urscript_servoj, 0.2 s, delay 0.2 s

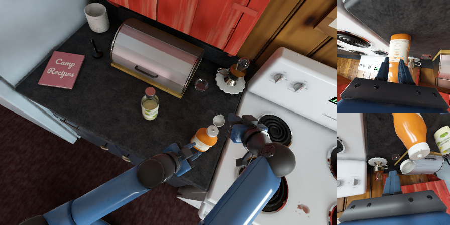R joints 14 66 43 33 -73 -43, 861 -299 226, 64 37 -67, -49 87 0, 0. L joints -36 47 58 -3 -49 3, 729 -238 125, 69 -45 -56, 55 84 0, 27. Torso joints 670. Camera 531 -156 756, 41 10 -90, 44 -89 10
servoj([0.2531, 1.1448, 0.7589, 0.5691, -1.2826, -0.7548]) # right
rq_move(255) # right
servoj([-0.6204, 0.8238, 1.0107, -0.0473, -0.8633, 0.0510]) # left
rq_move(183) # left
set_torso([0.670])

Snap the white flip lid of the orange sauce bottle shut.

servoj([0.2499, 1.1238, 0.7508, 0.5721, -1.2574, -0.7680]) # right
servoj([-0.6083, 0.9335, 0.7721, -0.0279, -0.7342, 0.0290]) # left
rq_move(253) # left
